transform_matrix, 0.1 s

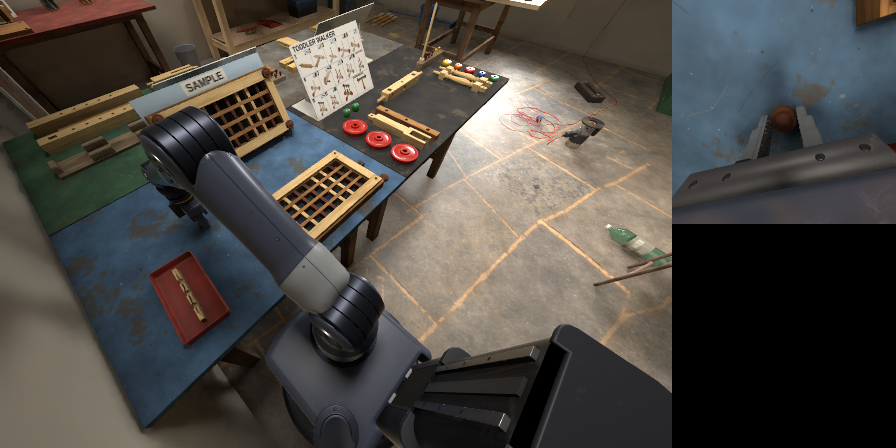R 619 75 14, 0 0 -100, -100 -3 0, 33. Base. Head -46 56. Camera -9 102 664, 39 -41 -83, -72 -69 0
matrix: 0.026 -1.000 0.000 0.619 -1.000 -0.026 0.003 0.075 -0.003 0.000 -1.000 0.014; gripper: 0.033
base: 0.000 0.000 0.000
head: -0.809 0.971

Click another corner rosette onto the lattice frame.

matrix: 0.026 -1.000 0.001 0.619 -1.000 -0.026 0.004 0.075 -0.004 -0.001 -1.000 0.020; gripper: 0.020
